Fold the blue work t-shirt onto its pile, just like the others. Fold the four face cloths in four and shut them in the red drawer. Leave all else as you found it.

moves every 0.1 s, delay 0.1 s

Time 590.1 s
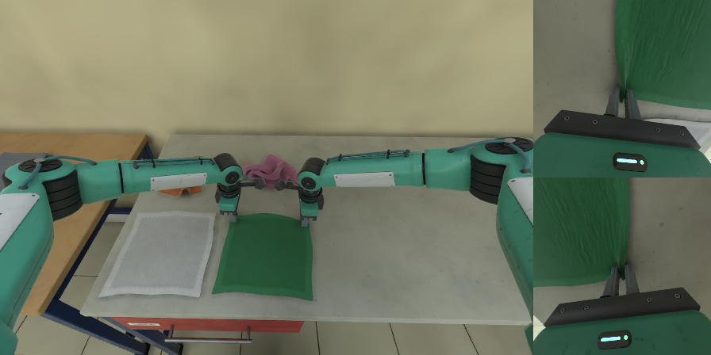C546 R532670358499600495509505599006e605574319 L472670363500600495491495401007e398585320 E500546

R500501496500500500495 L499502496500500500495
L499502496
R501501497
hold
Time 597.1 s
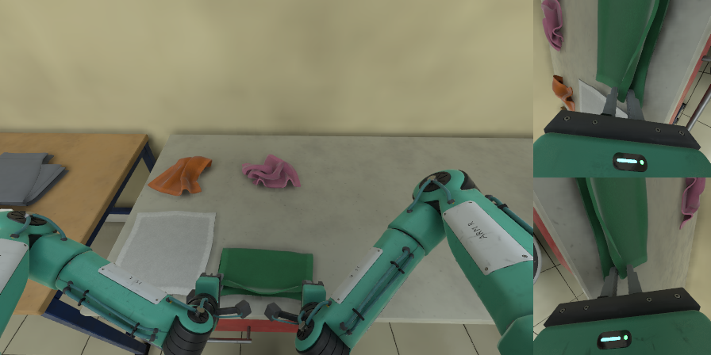C546 R527666305507572569506431572017e592594320 L468667310505572569493570429018e382602304 E500546

R500496488496500500503 L499496487496500500503
R499495486496500500500 L499496486496500500500
R499495487496500501500 L499495487496500500503
R500495489496500501500 L499495490496500500500
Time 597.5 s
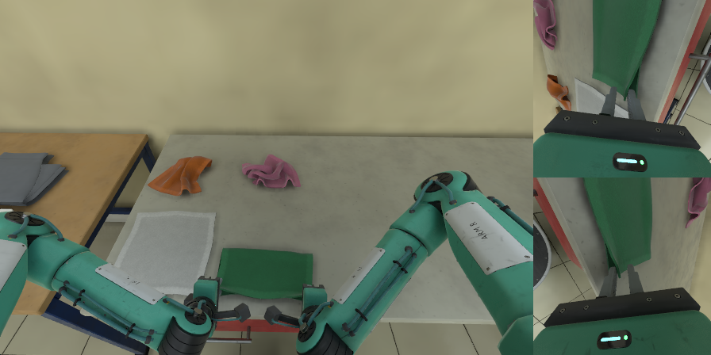C546 R527664300506576565507435576020e592595319 L467665305506576565493565425022e381603303 E500546

R500495492495500501504 L500494493495500501503
R500493496492500501500e509486502 L500493496491500501500
R500491500487500501500 L500491499487500501500
R500489503485500501500 L500489502485500501500
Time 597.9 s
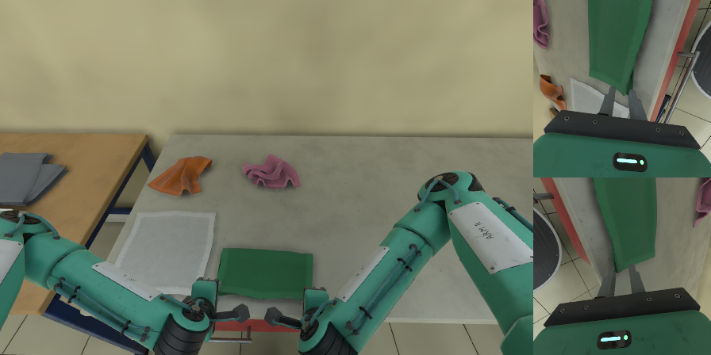C546 R527662298505582557508443582024e596591319 L467663303505582557493557418025e379599304 E500546

R501487504484500501505 L501486503484500502504e496474510
R502484506484500501500 L501484504484500502500e496472510
R502482507484500501500 L501482505484500501503
R501481509485500501500 L501480507484500501500
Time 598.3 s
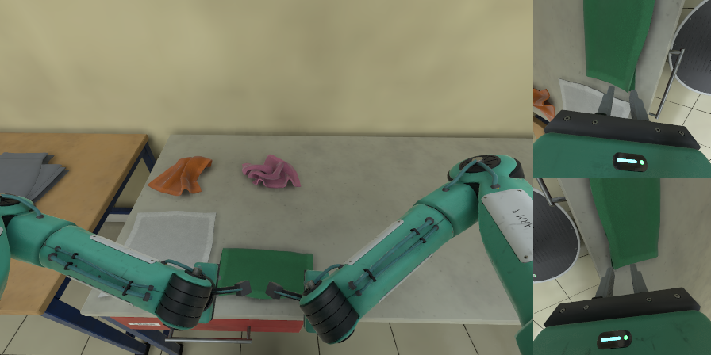C546 R527656300503593536508464593029e606579318 L467657305503593537492537407032e377588307 E500546

R501479511485500501504 L501479509484500501500
R501478514484500501500 L501478511484500501500
R501478514485500501500 L501478512485500501500
R501485509491500501500 L501485508490500501500
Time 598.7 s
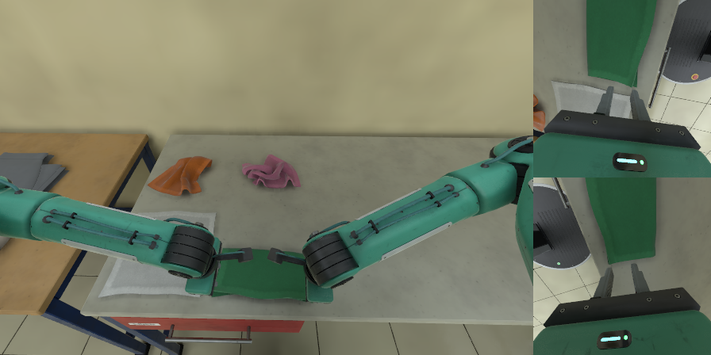C546 R527648305502599514509486599033e614567316 L467648309501599515491515401032e376578309 E500546

L501494502496500501503
R500499498499500500500 L500499498
R500500498
R500500499
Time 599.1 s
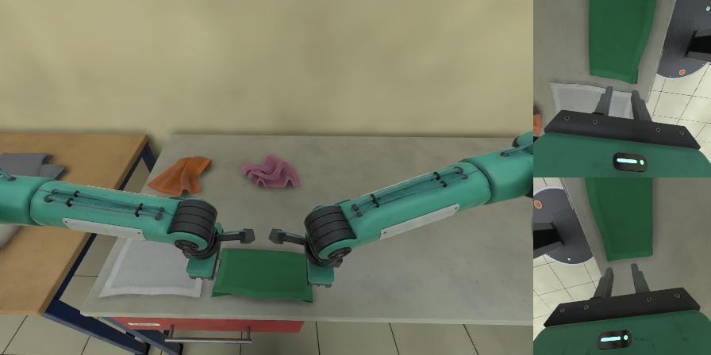C546 R527645306501600508509492599033e615566315 L468646310500600509491508401035e376577310 E500546

hold
hold
R490499501500507500500 L492497505
R479499503499514501500 L484493511499499500500
R473500504499517501500 L479492515
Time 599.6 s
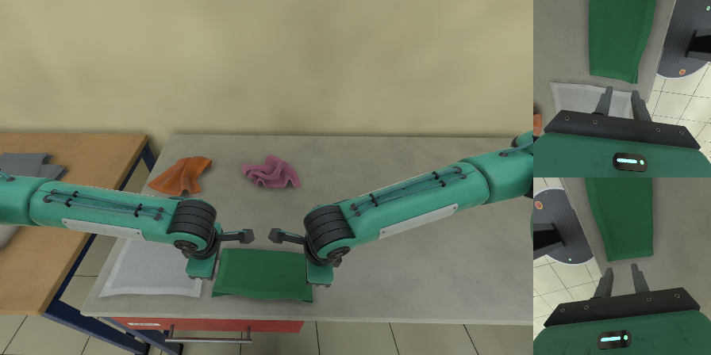C546 R524645307501600508515492598033e610567317 L465645312500600508491508401035e373576307 E500546

R474500504499517501500e475506512 L479492515499499500500
R475500503499517501500 L481493514498499500500
R476500503499517501500 L482493513498499500500
R477501503498517501500 L483493514499499500500
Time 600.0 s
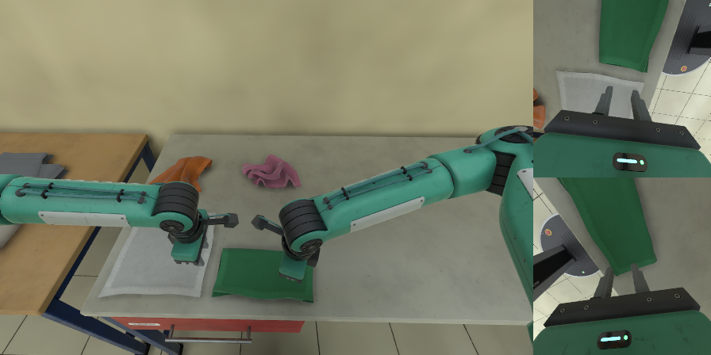C546 R514645309502600506539494592033e601570322 L457642318500600506493506400035e366572302 E500546

R477500504498517501500 L483493514499499500500
R478500503499517501500 L483493513498499500500e491490491
R479501503499517501503 L482493514
R479501503499517502500 L483493514499499500500
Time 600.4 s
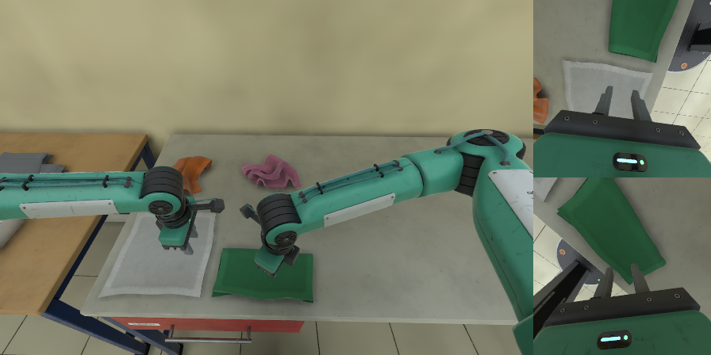C546 R505646311502600503561496579033e592575324 L450640324501600503494503400035e362568297 E500546

R479501503499518502500 L484494513498499500500
R480501502499517501500 L485494513
R481501502499517501500 L485495513499499501500
R481502503499516501500e482505503 L485495513
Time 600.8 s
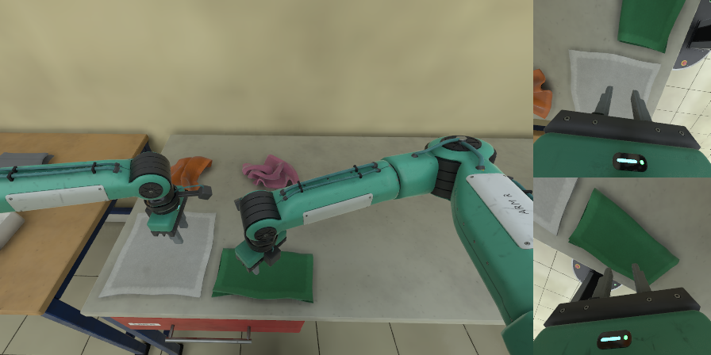C546 R497647312501600501577499564036e587578326 L444638330501600501495501400035e359567294 E500546

R482503502500514500500 L485494513
R482504502500513499500 L486494513500499500500
R482505502500514499500 L486495513
R483507502501514499500 L487496513
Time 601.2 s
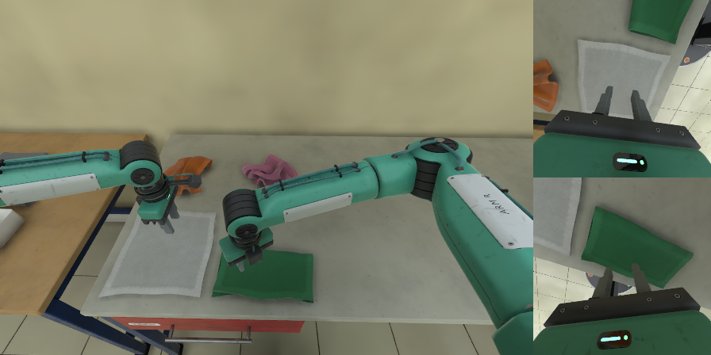C546 R489648314501600500589499546036e579580327 L437636336500600501496501400035e357566291 E500546

R484508502501513500500 L487495513
R484510501501513500500 L487495513500499500500
R484510502500513499500 L487495512
R484511502500514499500 L488496512
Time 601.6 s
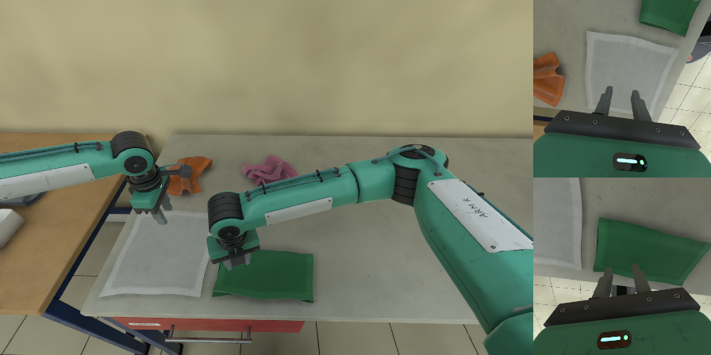C546 R481652315502600501596498528036e571584327 L432634341500600500497500400035e356565290 E500546

R484512501501514499500 L488496513501499500500
R485513501501513500500 L488496513
R486513501501513500500 L488495513e501496501
R486514501500514499500 L489496512500499501500e501496502
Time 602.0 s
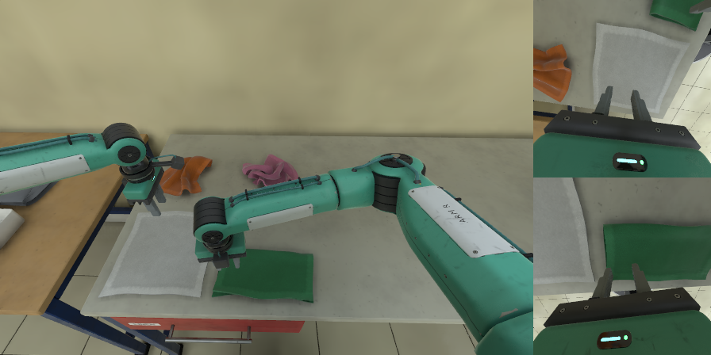C546 R475657316504600500600496508036e563589326 L426633347501600501498501400035e355564288 E500546

R487513501500513499500 L490497511e502498503
R493509500500508500500 L494498506e501499502
R498501500 Le501500501
hold
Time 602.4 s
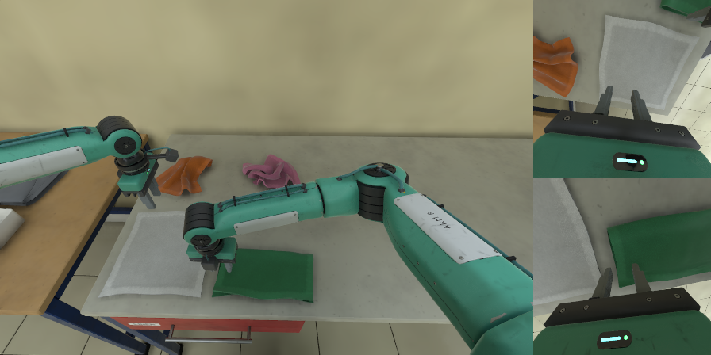C546 R469662317505600499599495491036e558593324 L422632352500600500499500400035e355563288 E500546

hold
L501500499
hold
hold
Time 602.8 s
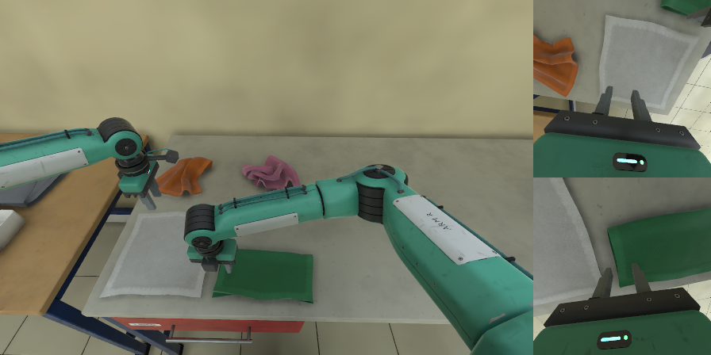C546 R469664317505600500599495491036e558594324 L422633352500600500499500400035e355564289 E500546

L502499499
R502499499
hold
hold
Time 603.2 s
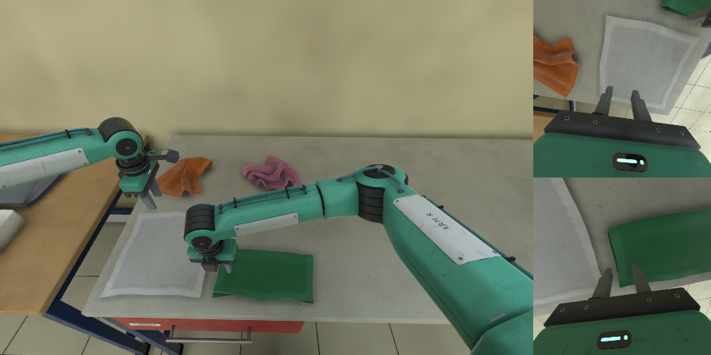C546 R470663317505600500599495491036e558594324 L422633352500600501499501400035e355564289 E500546

hold
R501503499500500499500
R501506499
R502509499500500498500
R502509499
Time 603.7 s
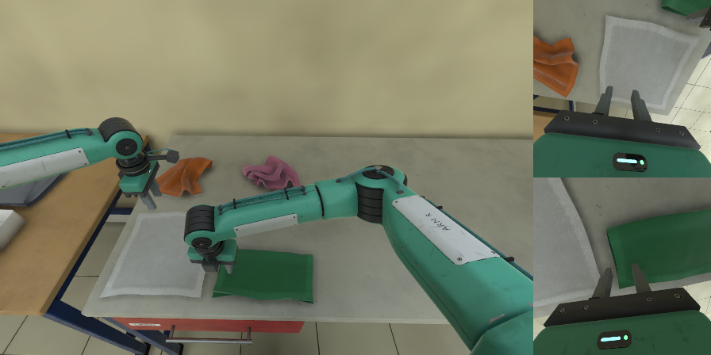C546 R470665317506600499599494491036e557595324 L422633352500600500499500400035e355564289 E500546

R502509499500500498500
R502507499
R501504499
R501501500
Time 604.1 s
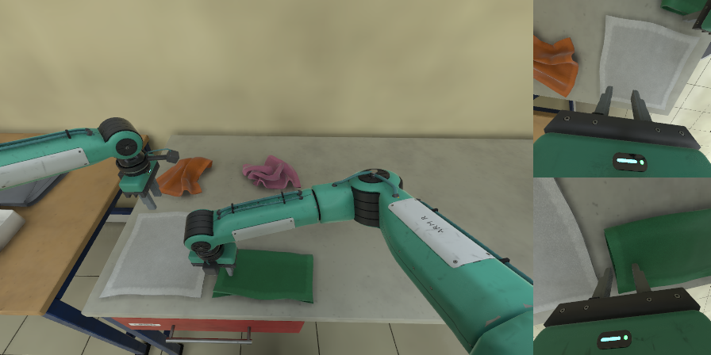C546 R470669317509600499599491491036e556596323 L422633352500600500499500400035e355564289 E500546

hold
hold
hold
R501502499
R501504499
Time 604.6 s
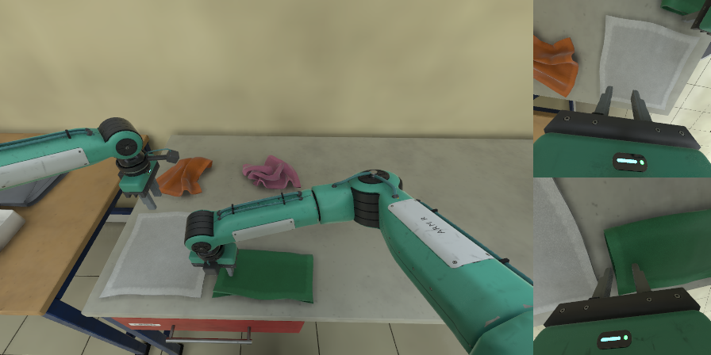C546 R470670317509600499599491491036e556597323 L422633352500600500499500400035e355564289 E500546

R501504498
R501502498500500500497
R502501499
R502501499
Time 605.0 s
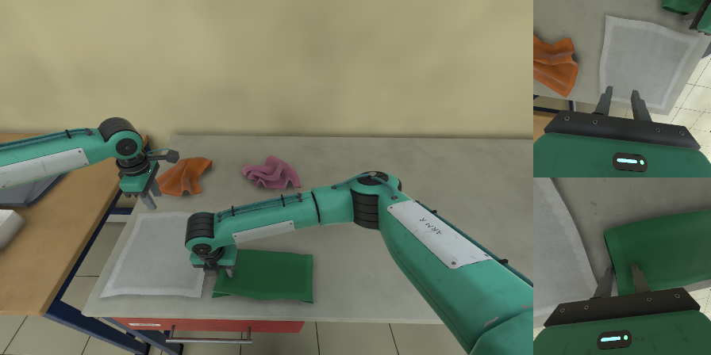C546 R470671317509600499599491491033e556597323 L422633352500600500499500400035e355564289 E500546

R501501499
R501501499
hold
R501501499500500500503
hold
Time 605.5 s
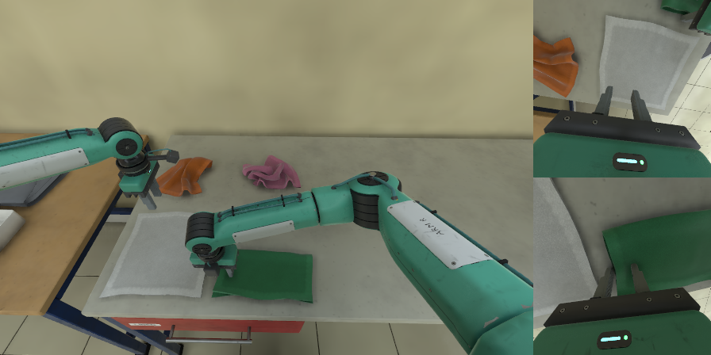C546 R470671317509600499599491491036e556597323 L422633352500600500499500400035e355564289 E500546

R502501499500500500493
R502501499
R502502499501500500493
R503502499
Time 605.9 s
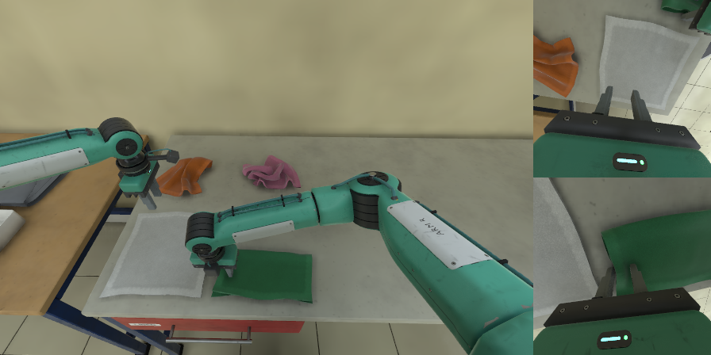C546 R470671317509600500599491491024e556597323 L422633352500600500499500400035e355565289 E500546

R504501499500500501494
R505501498
R505501498500500500494
R505501499
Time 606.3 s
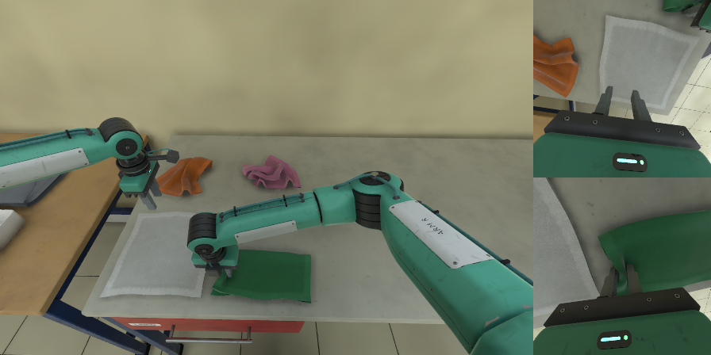C546 R472671317509600500599491491013e557597323 L422633352500600500499500400035e355565289 E500546

R505502499500500500495
R505501499
R505501499500500500495
R504501499500500500495
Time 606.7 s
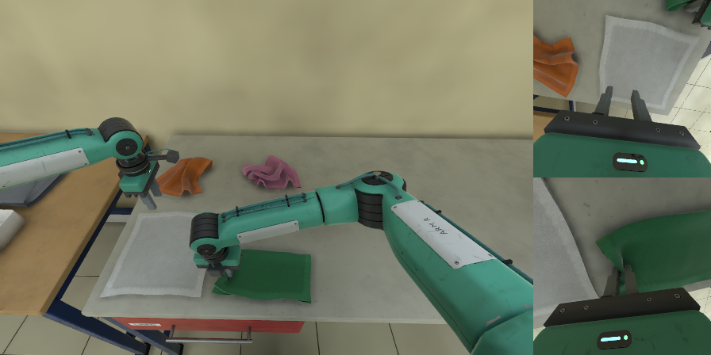C546 R473671317509600500599491491007e559597323 L422633352500600500499500400035e355564289 E500546

R503502499
hold
R502501499
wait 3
R503497499
R504493499
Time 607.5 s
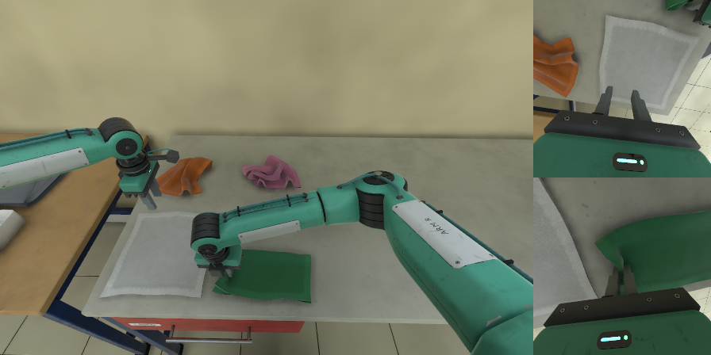C546 R473670317509600500599491491007e559597323 L422633352500600500499500400035e355564289 E500546

R505489499
R506487499
R506486498 L501498499
R507486498500500501500
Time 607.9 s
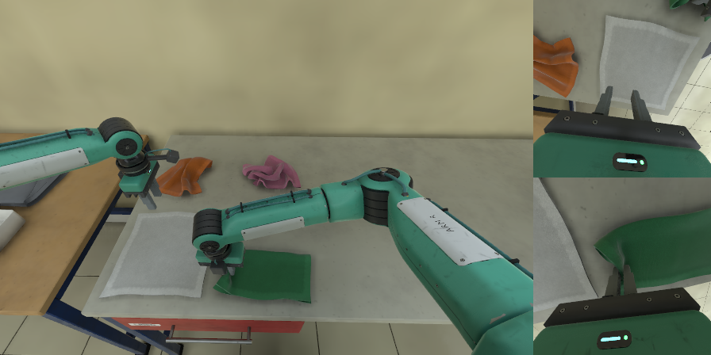C546 R475666316509600500599491491007e562595324 L422633352500600500499500400035e355564289 E500546

R508486499500500502500
R510486499500500503500
R512485498500500504500
R513484498500500504500
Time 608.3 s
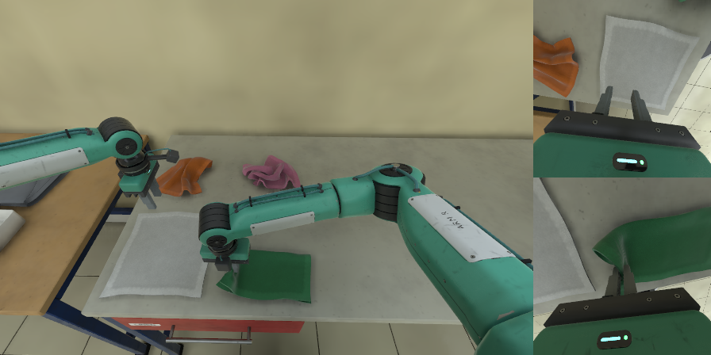C546 R479660316505600500599495491007e568593324 L422633352500600500499500400035e355564289 E500546

R514484499500500504500
R515485499500500504500e522491501
R514486498500500505500
R514487497501500507500
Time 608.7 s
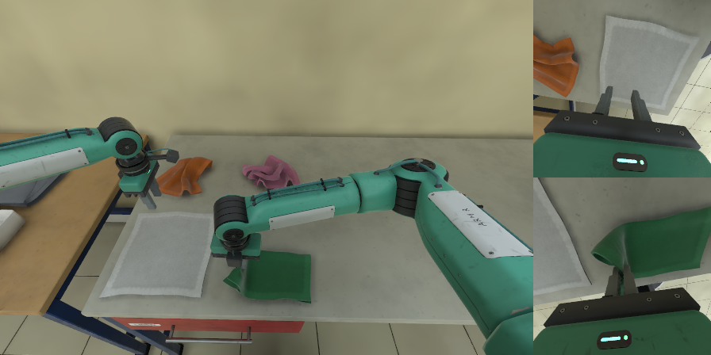C546 R484654316500600500600500491007e575590325 L422633352500600500499500400035e355564289 E500546

R514487498501500508500
R515487498501500508500 L501499499
R514488498500500507500
R514490498500500508500
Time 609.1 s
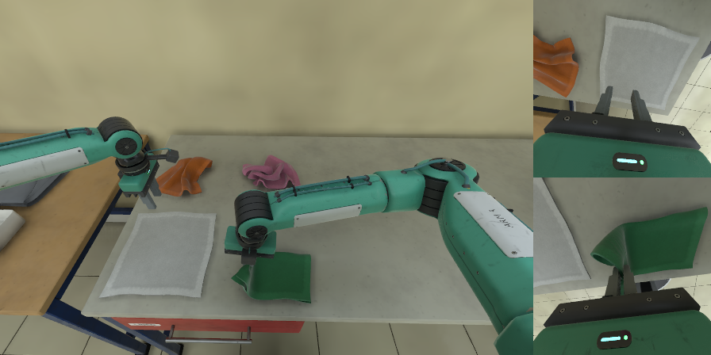C546 R490649315489599501599511491006e586589323 L422633352500600500499500400035e355564289 E500546

R514493498500500508500
R515495498501500508500
R515497498501500508500
R515500498501500509500
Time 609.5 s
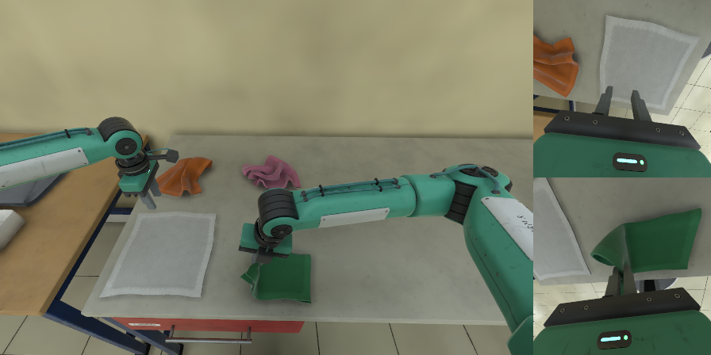C546 R495647314478598502597522492006e598589319 L422633352500600500499500400035e355564289 E500546

R515502498501500509500
R515503498501500509500
R515503498500500510500
R515503498500500510500
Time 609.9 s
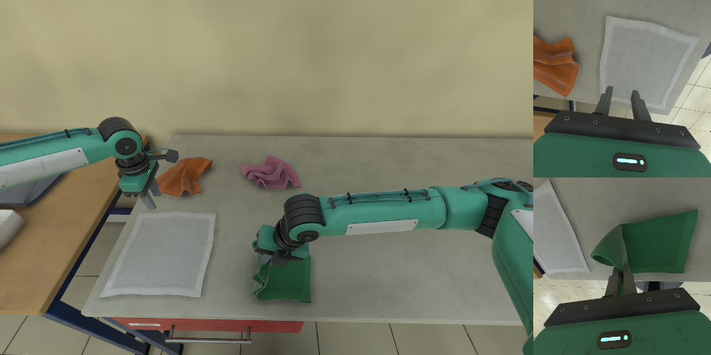C546 R501648314466594503594534492006e611591312 L422633352500600500499500400035e355564289 E500546

R515504498501500509500e529502479
R515505498501500509500e527501478
R515507497501500510500e527503475
R515508498501500510500
